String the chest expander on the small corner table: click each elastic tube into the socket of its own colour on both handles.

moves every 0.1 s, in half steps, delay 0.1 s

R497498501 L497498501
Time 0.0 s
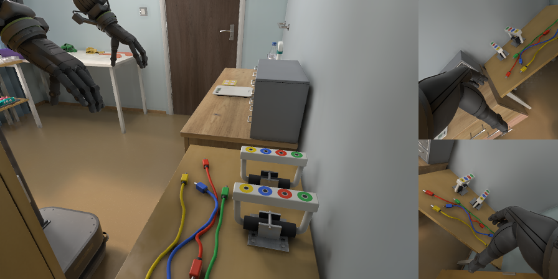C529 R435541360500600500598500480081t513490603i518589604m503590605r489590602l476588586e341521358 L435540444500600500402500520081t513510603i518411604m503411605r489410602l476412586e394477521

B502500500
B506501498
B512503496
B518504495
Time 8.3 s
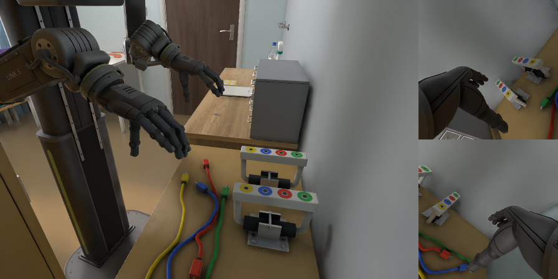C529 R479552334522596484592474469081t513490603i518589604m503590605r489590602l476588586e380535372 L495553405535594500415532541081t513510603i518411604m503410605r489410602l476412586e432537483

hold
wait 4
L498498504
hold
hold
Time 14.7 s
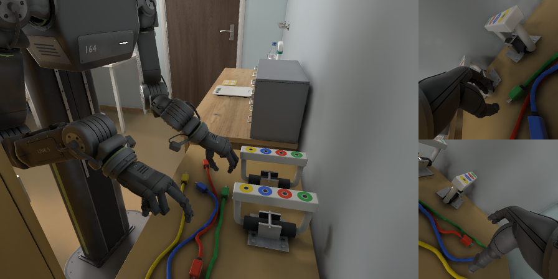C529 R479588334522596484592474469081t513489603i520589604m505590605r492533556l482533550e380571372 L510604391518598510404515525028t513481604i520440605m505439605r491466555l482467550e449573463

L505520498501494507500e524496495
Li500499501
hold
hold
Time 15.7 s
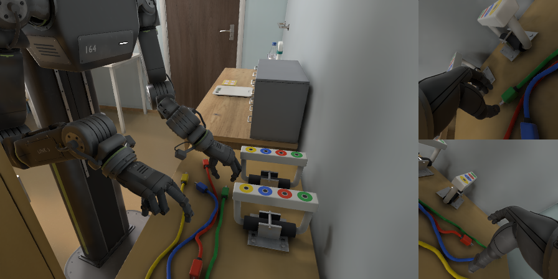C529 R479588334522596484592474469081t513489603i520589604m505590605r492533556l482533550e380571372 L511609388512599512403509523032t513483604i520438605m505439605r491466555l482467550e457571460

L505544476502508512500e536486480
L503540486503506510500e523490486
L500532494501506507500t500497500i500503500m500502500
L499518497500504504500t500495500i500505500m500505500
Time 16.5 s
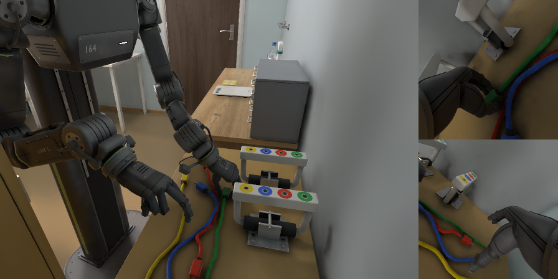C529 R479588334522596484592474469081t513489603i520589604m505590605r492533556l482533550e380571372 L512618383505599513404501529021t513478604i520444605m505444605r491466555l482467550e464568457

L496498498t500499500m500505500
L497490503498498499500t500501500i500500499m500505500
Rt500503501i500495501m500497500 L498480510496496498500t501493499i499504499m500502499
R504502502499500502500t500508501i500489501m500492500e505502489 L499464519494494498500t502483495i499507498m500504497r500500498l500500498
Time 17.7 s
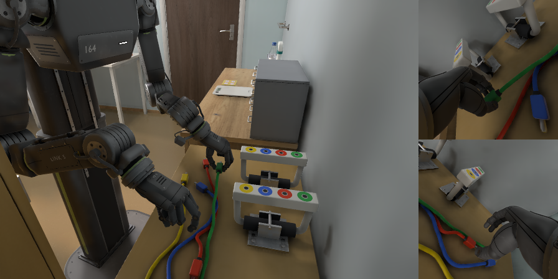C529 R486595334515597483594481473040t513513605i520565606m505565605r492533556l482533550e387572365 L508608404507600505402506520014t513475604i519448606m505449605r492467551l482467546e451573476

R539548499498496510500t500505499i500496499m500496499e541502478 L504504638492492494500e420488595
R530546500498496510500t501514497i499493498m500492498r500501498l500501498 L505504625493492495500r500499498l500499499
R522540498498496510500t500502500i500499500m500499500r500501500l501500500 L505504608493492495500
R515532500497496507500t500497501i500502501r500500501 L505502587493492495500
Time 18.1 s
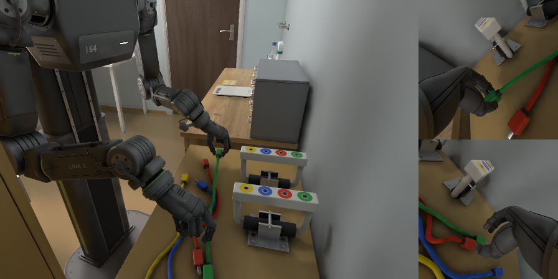C529 R493603334510598482596486476029t513519604i520560605m505561604r492534555l482533549e394572363 L509609425509600500402509515014t513475604i520448606m506449605r492466549l482467544e439572492

R511524500497496507500t499494501l500500501 L504502564495492496500
R504516502l500500501 L501500539
hold
L499500508
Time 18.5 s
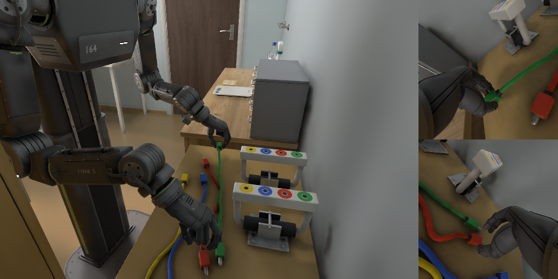C529 R495608334506598481597490478033t513517604i520562606m505562605r492534555l482533550e397572362 L509609437512599497401512511014t513475604i519448606m506449605r492466548l482466544e435569501

hold
hold
hold
R508500506501500503500t500497500i500503500m500503500
R521504511502498505500
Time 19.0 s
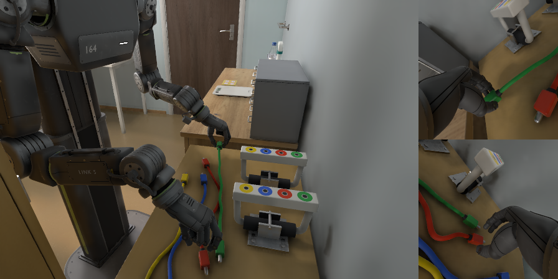C529 R495608334506598481597490478033t513516604i520562606m505562605r492534556l482533550e397572362 L510610438512599497401512510014t513475604i519448606m506449605r492466548l482466544e435569502

R537512520501498507500e542496492
R548520524503498508500e551494482
R550532525503498510500e554490475
R544540520503500510500e551490471
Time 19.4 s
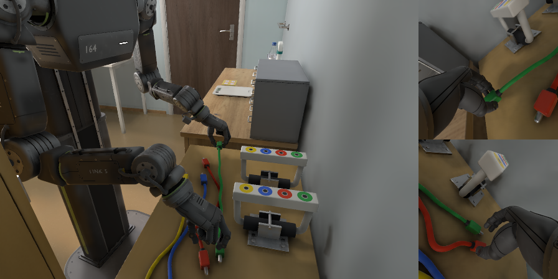C529 R500610336502598482598494479039t512513604i520564606m505565605r492534556l482533550e403572361 L510610438512599497401512510014t513475604i519448606m506449605r492466548l482466544e435568502

R529540514503500510500e539490479
R516532509t500503500i500497500m500497500
R507520505t500505500i500494500m500495500 L497498501
R502510505t500505500
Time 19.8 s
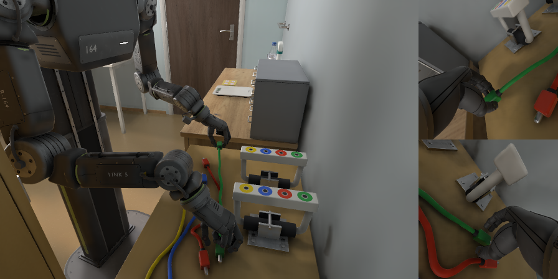C529 R506616339497598483598499479038t512514604i520564606m505564605r492534556l482533550e410570357 L510610438512599497401512510014t513475604i519448606m506449605r492466548l482466544e435568502

Rt500504500i500494500m500495500
R498500504t500504500i500494500m500495500
R498498504i500494500m500495500
Rt500503500i500494499m500495500 L498498499498500499500
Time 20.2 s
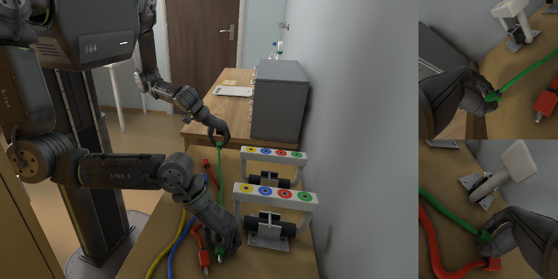C529 R506618339497599483598500479025t513520604i520556606m505558605r492534556l482533550e410570358 L509610438512599497401512510014t513475604i519448606m506449605r492466548l482466544e435568502

R497490503508500497500t500504500i500494499m500495500 L502494496493504497500
R495482502516502493500t500504500i500495500m500495500 L508490492486506492500
R492468499524506488500t500501500i500501500m500499500 L514484486475512487500
R490454498533508483500t501508498i499497499m500497498r500500499l500500499 L521478481467516484500
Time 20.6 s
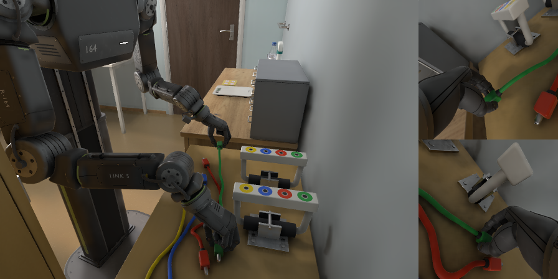C529 R506617340498599486598499479018t513521605i520550606m505553606r492534556l482533550e410570357 L510609437513599494402514511014t513475604i519448606m506449605r492466548l482466544e435568503

R486436497538510481500t502516495i499493497m500494497r500500497l500500498 L529470471461518484500
R487422499541510480500t502521493i499490496m500491496 L539462464459520485500
R489412500543510481500l501500498 L546456456456520486500
R493408501543510481500i498489496m499490496r500500498l501501498 L549454453458522487500
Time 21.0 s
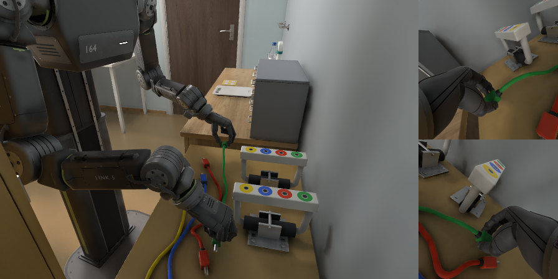C529 R505608340507600506596495473015t513524604i520550605m506552605r492534553l482533548e405570355 L515605432520594474405525517014t513475604i519448606m506449605r492466548l482466544e437566507

R501404503543510481500r500500498 L553452450456522491500
R507404503543510481500t502520493r500500498l500500498 L555452451456522493500
R520408504543510479500 L555452449454520496500
R531412504543510479500r500500498l500500498 L557454450454520501500
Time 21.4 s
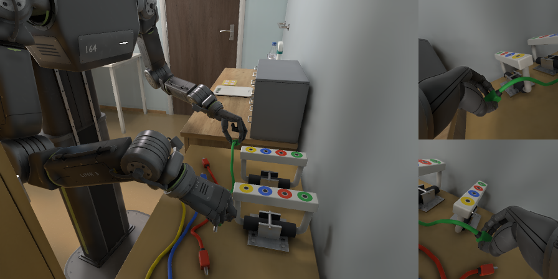C529 R505593341518594528594492466015t513524604i520550605m505552605r492534551l483533546e404570353 L524597424521584450409535521014t513475604i519448606m506449605r492466548l482466544e446565509

R546422504543510479500 L557456450455518505500
R559432505541510480500 L558456448455514510500
R571448506541510480500r500501498l500501499e556490495 L560458449455510514500
R579458507541510478500e557486489 L560458449456508519500
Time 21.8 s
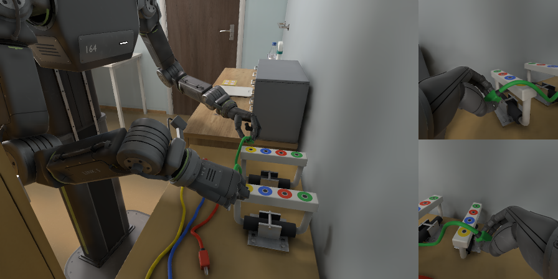C529 R512579342530582548591491459015t513524604i520550605m505552605r492534549l482533544e410569353 L533590414514568428410539520014t512475604i519448606m506449605r492466548l482466544e460563509

R585470505541510478500e553482481 L560460449459504522500
R589480504543510479500e555480486 L561460447459500526500
R590488507543510481500e558476485 L561462445463496528500
R590496507541512480500r499501499l500501499e558474485 L561466445464492530500
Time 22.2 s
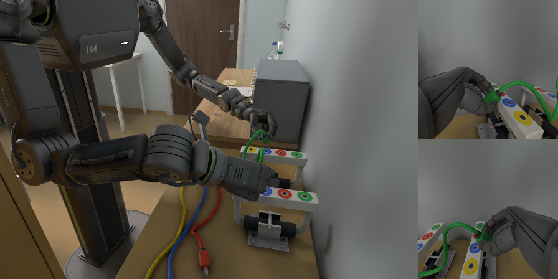C529 R526573344541565564587492452015t513524604i520550605m505552605r492534548l482534544e419567351 L543583405505550414407533514014t512475604i519448606m506449605r492466548l482466544e473561504

R588506508541512480500e556472484 L561472447466488531500
R582516506541512478500e557472489 L557476450466486531500
R569522505543512481500e554476501 L549486455466484531500
R556526501541512480500e552480511 L541494463468482530500
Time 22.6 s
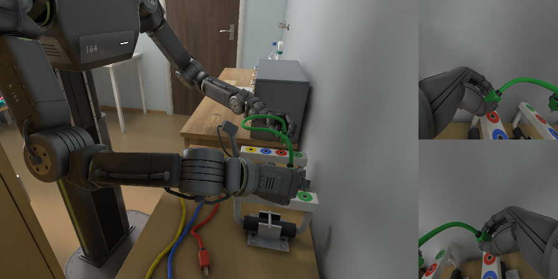C529 R541573346551543575584495446015t513524604i520550605m505552605r491535547l482535543e428562349 L553578397503532405402519503014t512475604i519448606m506449605r492466548l482466544e481560495

R539522501535512484500 L530498474472484525500
R525518502527510487500 L522502483478486521500
R514510502518508492500 L510502491486490514500
R506506502
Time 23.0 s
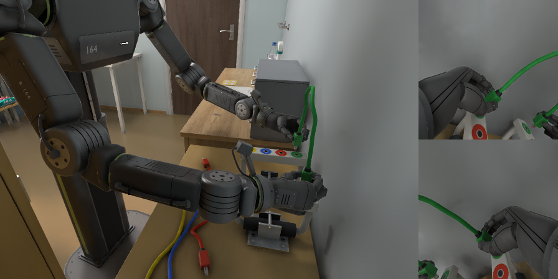C529 R549576346558522578580499441015t513524604i520550605m505552605r491535547l482535543e435560351 L560577391507516402400503493014t512475604i519448606m506449605r492466548l482466544e481562485

hold
L500498500500498500500
R497498501
hold
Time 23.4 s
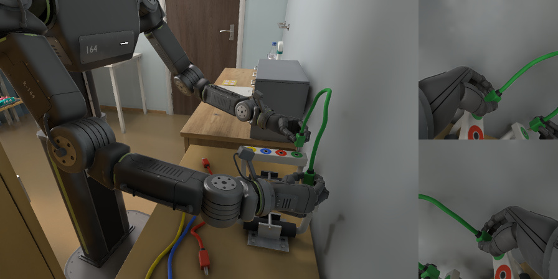C529 R551577346560517578579500439015t513524604i520550605m505552605r491535547l482535543e437560353 L560577391509513401400500491014t512475604i519448606m506449605r492466548l482466544e480563483

hold
hold
L496498500
hold
L496496500
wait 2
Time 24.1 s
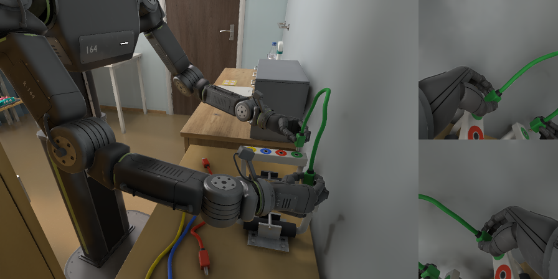C529 R551577346560517578579500439015t513524604i520550605m505552605r491535547l482535543e437560353 L560577391510514401400500490014t512475604i519448606m506449605r492466548l482466544e479564483

hold
R495500502501500498500 L497504501496500498500
R491504501502498496500 L497510501492500499500
R490508503504498495500 L499514502489500500500
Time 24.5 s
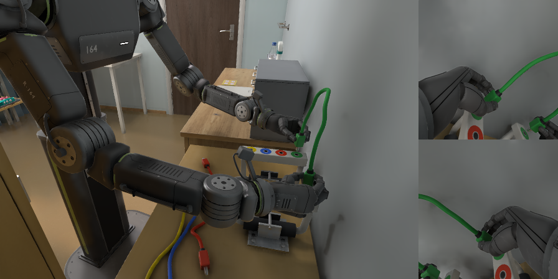C529 R550577346560517578579500439015t513524604i520550605m505552605r491535547l482535543e437560353 L560577391510513401400500490014t512475604i519448606m506449605r492466548l482466544e479564483

R491512501504498495500t501520494i498489496r500501500 L499516502489500500500
R493512501 L499514502
R496512500 L499514502
R497510501 L497510501
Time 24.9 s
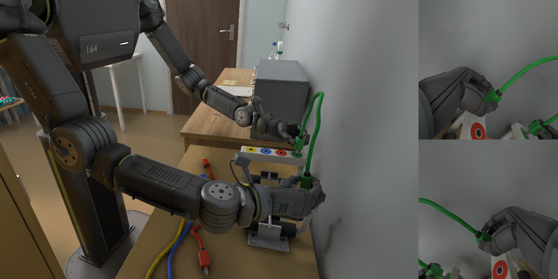C529 R549579346560514579580500440015t513524604i520550605m505552605r491536547l482535543e437560354 L560579391510507401400500490014t512475604i519448606m506449605r492466548l482466544e481563483

R497508501 L497508501
R500504500
R501502498 L497504501
R503500497
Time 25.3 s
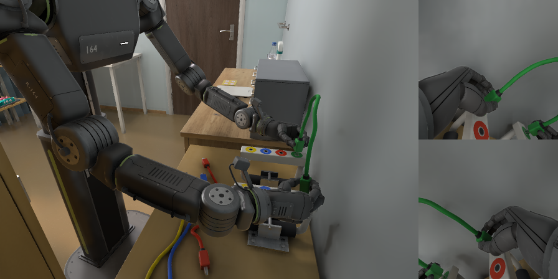C529 R549580346560514579580500440015t513524605i520550605m505552605r491536547l482535543e438560355 L560581391510507401400500490014t512475604i520448606m506448605r492466548l482466544e481562483

L496502500
R501504498 L496506500
R498510499 L496510500
R497514501t500521493m500492497 L496514500t503481493i499512495r500499499l500499499
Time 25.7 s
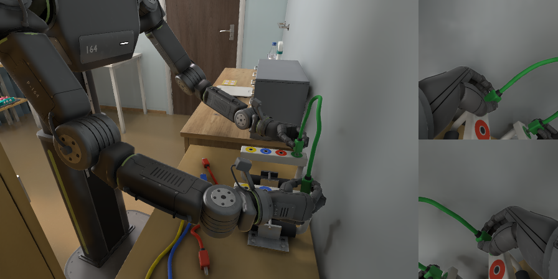C529 R550581346560514579580500440015t514523605i520550605m505551605r491536547l482535543e439559354 L560581391510507401400500490014t512475604i520448606m506448605r492466548l482466544e481562483

R496516500 L496514498
L496510498
hold
hold
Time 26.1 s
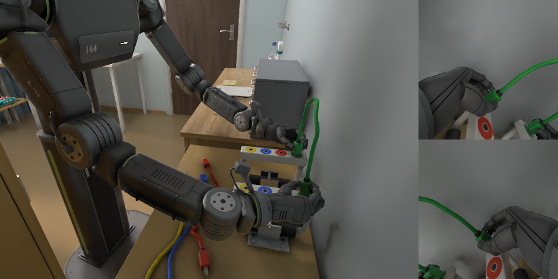C529 R550582346560514579580499440015t514524605i520550605m506552605r491536547l482535543e440559355 L560583391510507401400500490014t513475604i521449605m506448605r492465547l482465543e482562482

hold
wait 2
Rt499524490i498487494m499490495 Lt504478492i496513495m498512495r499499500
R499506502t501532485i497483492m498486493 L496506498t505470487i496517493m498516493
R499508502t501533484i496482492m498485492 L496508498t505469485i496518492m498517492
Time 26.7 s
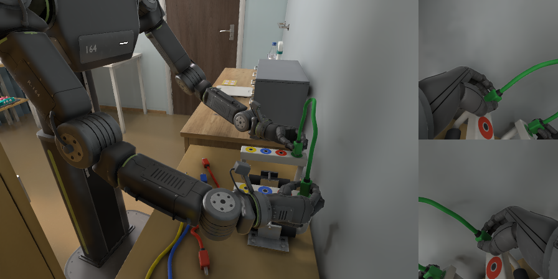C529 R550582346560514579580499440015t514524605i520550605m506552605r491536547l482535543e440558355 L560583391510507401400500490014t513475604i521448605m506448605r492465547l482465543e482562482

R497512501t501533484i496481492m499484492 L496512498
R497516501i498479491m500483492 L496514498m500516492
R497518503 L494516498m502515493
R496520505501500503500 L494518498
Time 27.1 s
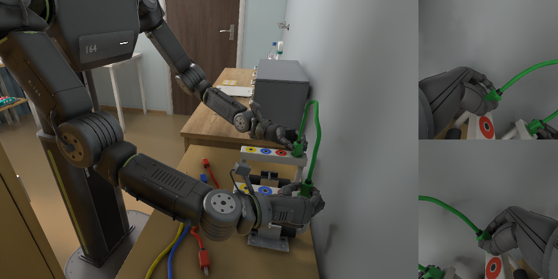C529 R550583346560513579580499440014t514526604i515552605m503552605r491536547l482535543e441558355 L560584391510507401401500490014t514474604i522448605m503448605r491464547l482465543e482562482

R494520504t499532484m505483491 L494518498t502470486i494519492m498517492
R494518504 L493516497
R491516505t498532485m505482491
L492518499t502470485m503517491
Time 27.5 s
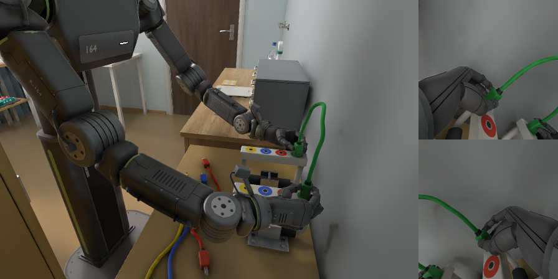C529 R550584346560513579580499439013t515525604i519551606m499551605r491536547l482535543e441558355 L560585391510506401401501490013t514473604i520447606m502447606r491464547l482465543e482562481

R494516504t502533484i497480492m503483491
R494514504
L493512497
hold
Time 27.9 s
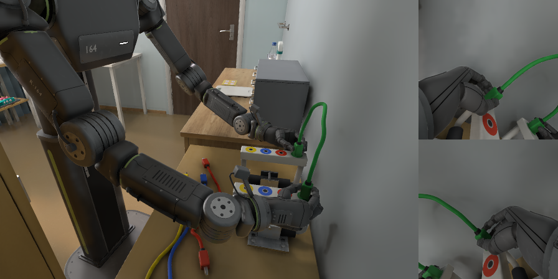C529 R550584346560513579580499439013t517526604i520552606m500552605r491536547l482535543e441558355 L560586391510506401401501490013t517472603i519446606m508446606r491464547l482465543e482562481

hold
R497504503 L496502498
R497496501 L498496499
R498492499 L498492499
R498490499 L500490500
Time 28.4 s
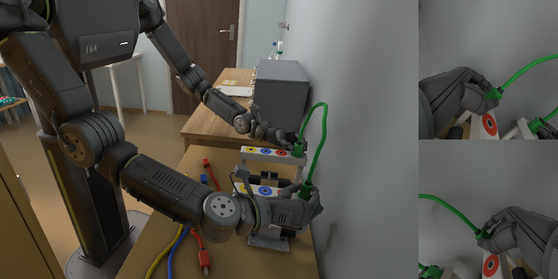C529 R550584346560513579580499439014t516526604i520552606m500552605r491536547l482535543e441558355 L560585391510507401401500490013t517473604i519447606m509447605r491464547l482465543e482562481

hold
R497492501 Lt501470485i498519493m496518491
hold
hold
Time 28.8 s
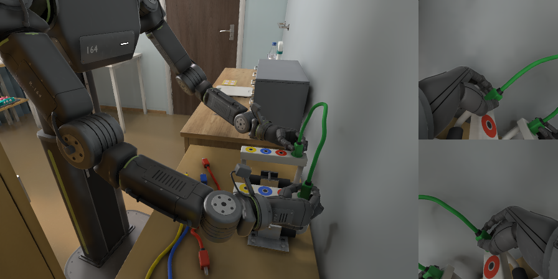C529 R550584346560514579580500440014t515525604i520551606m499551605r491536547l482535543e440559355 L560585391510508401400500490013t515474604i520448606m508448605r491464547l482465543e482562482

Rt503533483i497481492m505484492
L496494500
R497494501t501518494i499490497m502491497 L496496500t501483494i499509497m497509496
R497496501t499500500i501500500m494500500 L496498500t500499500i500499500m500500501
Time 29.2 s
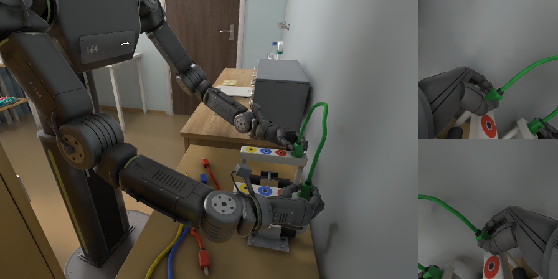C529 R550584346560514579580500440014t515525604i519551606m506551605r491536547l482535543e440559355 L560585391510508401400499490014t515474604i520448606m508448605r491464547l482465543e482562482

R497500501t500499500i501501500m494501500 L496500500t500501500m501499500
Rt500499500i500502500m496502500 L496502500t500501500i500498500m501499500
R496504500t501499500i500502500m499502500 Lt500501500i500498500m501499499
Rt500498500i500503500m499503500 L497502501t500502500i500498500m500498499
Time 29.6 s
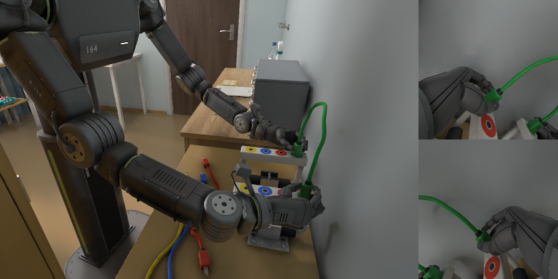C529 R550584346560514579580500440019t514522605i520553606m499554606r491536547l482535543e441558355 L560585391510507401400500490018t515476604i520445606m508445606r491464547l482465543e482562482

R492500494500502500500t499495499i500507499m502507499r500500501l500500502 L497500507t499505500i500494499m499494499r500500501l500500502
R487496488500508500500t499497499i500505499m504505499r500498505l500498504 L498498516t499504500i500496499r500502505l500501502
R480494481500514500500t499499500r500499504l501497504 L497494529t498502500m498497500r500501504l501502505
R473490476500520500500m503500500r500498504l501499504 L496490537m498500500l500501503
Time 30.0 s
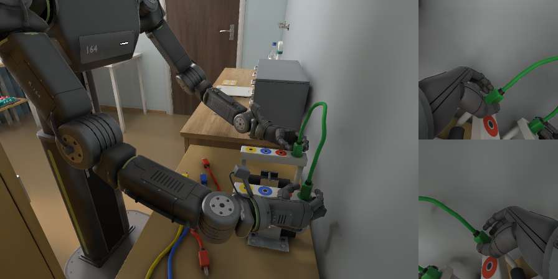C529 R549584345562514578578500438028t514519604i520559605m502559605r491535550l481534546e440559355 L560585393510507401400500490027t514480604i520441605m508440605r491466550l482466545e482562483

R473490476500520500500m502500500r500498503 L488488540504500500500t499503500i500497500m498498500r500500502
Rt499500500m502500500r500499503l500500502 L476488538511498500500l500500501
L462486534522498500500r500500502
Rl500500501 L448486537532498500500l501500501
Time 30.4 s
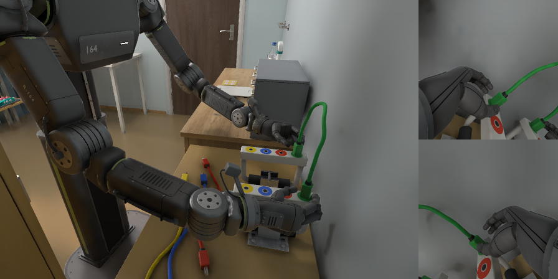C529 R546583341568514572572500431028t513519604i520559605m505559605r492533554l482533549e433563356 L558584399510511401401500490032t513483604i520438605m505438605r491466553l481467548e479563489

R496498500r500501501 L438486541540498502500r500500502l501500501e414530525
L429490546547496502500l500500501e413526523
L425492547547496502500l500500501e415522521
L422496548549496503500l500500501e423516520
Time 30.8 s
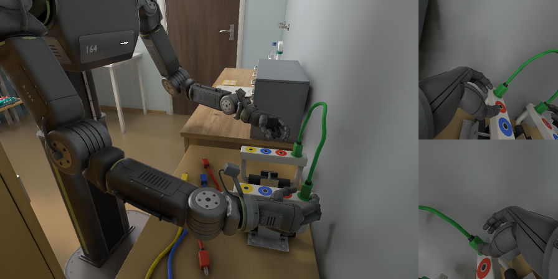C529 R546583341569514571572500431028t513519604i520559605m505559605r492534555l482533550e433563356 L548583405511533406401501489033t513483604i520438605m505438605r491466555l482467549e466568493

L421498545549496503500r500501501e430512519
L420502543549496503500e437506517
L419504540547496502500e444504516
L419506538547496502500e448502515
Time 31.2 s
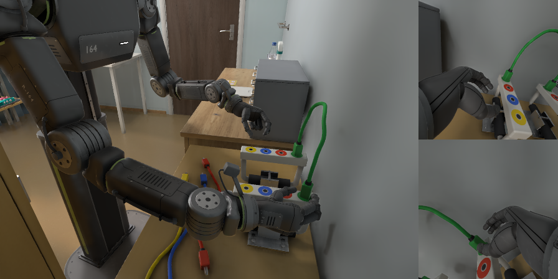C529 R546583341569514571572500431028t513519604i520559605m505559605r492534555l482533550e433563356 L535584413512557419401502487033t513483604i520438605m505438605r491466556l482467550e453570496

L418508536547496502500e452502511
L417512533549496503500e454500507
L416516530549496503500
L416522526549498503500
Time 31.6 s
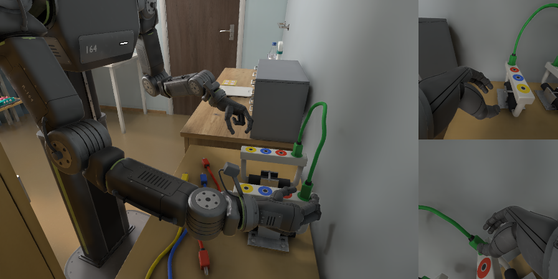C529 R546583341569514571572500431028t513519604i520559605m505559605r492534555l482533550e433563356 L522586419513577437401504485033t513483604i520438605m505438605r491467556l482467550e444570498

L415526521549498503500
L417530518549498503500
L418536516548496505500e439506464
L419540512548496505500e435504458
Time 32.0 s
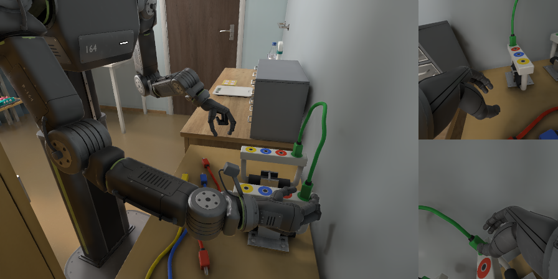C529 R546583341569514571572500431028t513519604i520559605m505559605r492534555l482533550e433563356 L509591424512591460401507485033t513483604i520438605m505438605r491467556l482467550e437570497

L425548510549498503500e440504456
L430554506549498503500e440500451
L442558504549498503500e438498440
L456556501549496503500e444496427
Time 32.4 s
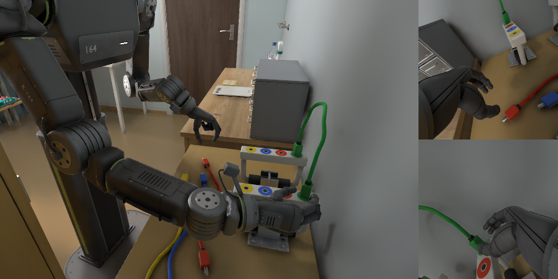C529 R546583341569514571572500431028t513519604i520559605m505559605r492534555l482533550e433563356 L497599426511598486402509485033t513483604i520438605m505438605r491467556l482467550e426571491

L470550499546496504500e460498429
L482540497538498503500e478500439
L491526496527498502500e489500454
L496514498e494500474
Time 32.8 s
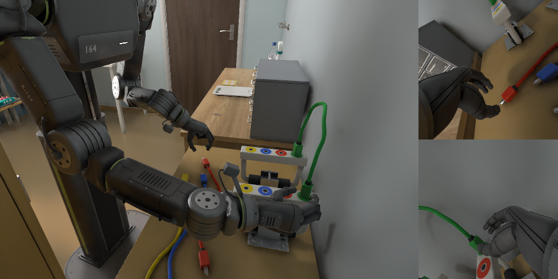C529 R546583341569514571572500430028t513519604i520559605m505559605r492534555l482533550e433563356 L493607427509599511402510486033t513483604i520438605m505438605r491467556l482467550e419570480

R499498502 L497506501506500500500
hold
hold
hold
hold
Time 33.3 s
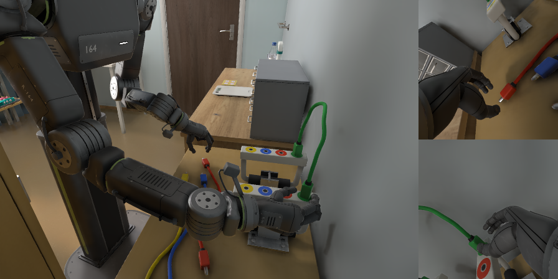C529 R546583341569514571572500431028t513519604i520559605m505559605r492534555l482533550e433563356 L492608427508598515402511486033t513483604i520438605m505438605r491467556l482467550e418570477

hold
L501500503
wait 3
R490494503492500499500t500497500i500503500m500503500 L504502495499500502500t500502500i500498500m500498500
R481490503482498497500 L512508487500500504500
R469486507470496494500e460514488 L517518479499498508500
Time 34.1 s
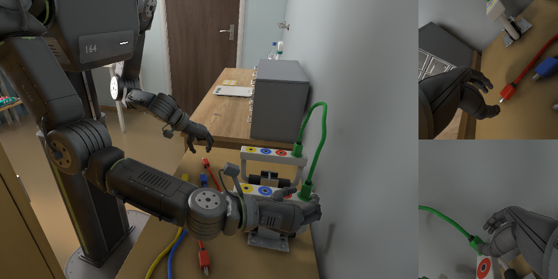C529 R546583341569514571572500431029t513518604i520560605m505560605r492534555l482533550e433563356 L493609427508599515402510486034t513484604i520437605m505437605r491467556l482467550e419570477

R459484511460494492500e443516476 L521528474498498510500
R444486520455494494500e426520476 L521536476497498512500e535508473
R434488529453496494500e414522484 L517542481498500510500e537508485
R426492539452498495500 L509538489498500510500e533506494
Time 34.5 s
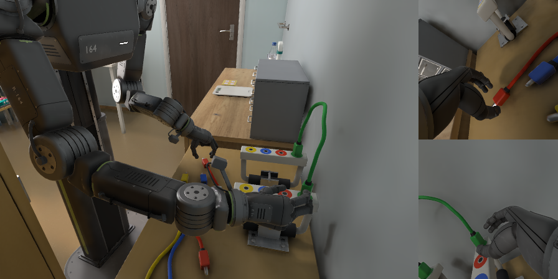C529 R540581342568526569573484434034t513516604i520562605m505562605r492534555l482533550e424566353 L496613423503599515401505485037t513485604i520436605m505436605r491467556l482467550e423572472

R425496547451498497500 L506530496t500497500i500502500m500502500e524504499
R425498551451500499500 Lt500495500i500505500m500504500e515504500
R426500554451500499500 L500508500499500502500m500504500
R427502556452502502500 L501502498t500496500i500504500m500504500
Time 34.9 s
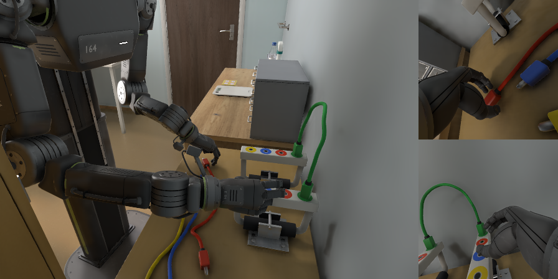C529 R528581348568543559573465441034t513516604i520562605m505562605r492534555l482533550e409569352 L497618421499599514401501485032t513483604i520438605m505438605r491467556l482467550e427572471

R427506552452502506500 Lt500497500i500504500m500504500
R425512545452504511500 L501498498t500497500i500504500m500504500
R424518533453506515500e432510565 Lt500497500i500504500m500504500
R423524518454506518500e434502551 L500492500498508499500t500497500i500504500m500504500e508502516
